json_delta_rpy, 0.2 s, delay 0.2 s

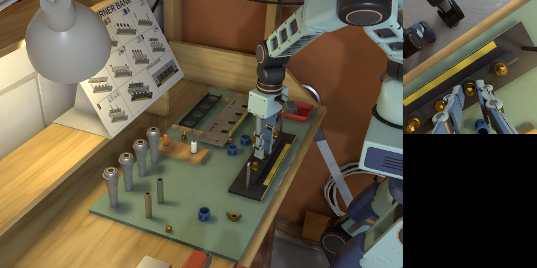R 355 86 81, 0 0 -100, 32 95 0, 24. Base. Camera 55 1199 835, 34 -78 -53, -91 -41 2

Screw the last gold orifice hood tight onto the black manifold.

{"arm": {"position": {"x": 0.5, "y": 1.3, "z": 11.9}, "rotation": {"roll": 0.0, "pitch": 0.0, "yaw": 1.0}}}
